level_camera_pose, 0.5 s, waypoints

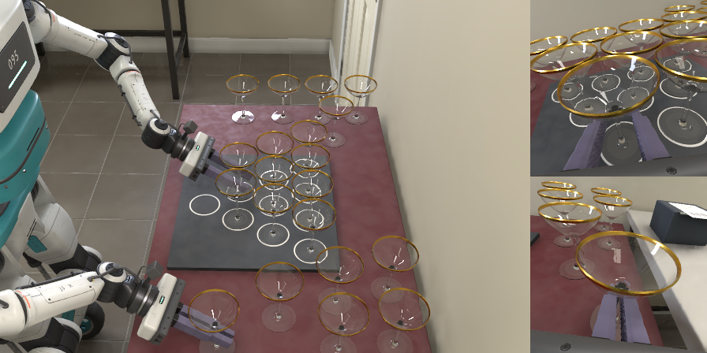R -77 1002 671, 87 47 -17, -19 0 -98, 7. L -49 991 1134, 87 47 -17, -19 0 -98, 40. Base. Camera 1041, 0 65 76, 100 0 0
R481750418587547483481500402007 L488748533587547483481500402040 B500500500

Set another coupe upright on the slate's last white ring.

R476742430588547490489500401000 L473741540587547486484500401040
